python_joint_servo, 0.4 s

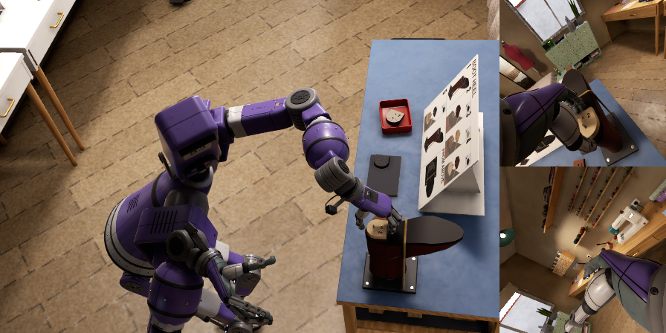R joints 42 86 56 138 46 -102 145, 379 -430 553, 100 0 7, 1 -99 -11, 96, tips 15 -12 123, 21 106 124, 4 106 125, -13 107 122. L joints 134 9 -84 84 66 -87 71, 584 -79 244, -1 -1 -100, -100 6 1, 62, tips 15 -8 125, 24 -85 125, 6 -85 125, -10 -40 66. Torso joints 342. Base. Camera 627 -1033 1711, -22 60 -77, 98 13 -17
right.servo_j([0.727, 1.495, 0.973, 2.412, 0.806, -1.781, 2.534])
right.gripper.move(0.096)
right.move_thumb(0.015, -0.012, 0.123)
right.move_index(0.021, 0.106, 0.124)
right.move_middle(0.004, 0.106, 0.125)
right.move_ring(-0.013, 0.107, 0.122)
left.servo_j([2.331, 0.156, -1.463, 1.465, 1.145, -1.517, 1.244])
left.gripper.move(0.062)
left.move_thumb(0.015, -0.008, 0.125)
left.move_index(0.024, -0.085, 0.125)
left.move_middle(0.006, -0.085, 0.125)
left.move_ring(-0.010, -0.040, 0.066)
torso.move(0.342)
base.move(0.000, 0.000, 0.000)

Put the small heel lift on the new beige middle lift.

right.servo_j([0.726, 1.498, 0.973, 2.414, 0.807, -1.783, 2.537])
left.servo_j([2.390, 0.204, -1.418, 1.501, 1.160, -1.537, 1.224])
left.gripper.move(0.064)
left.move_thumb(0.015, -0.007, 0.125)
left.move_middle(0.006, -0.086, 0.125)
left.move_ring(-0.010, -0.040, 0.065)
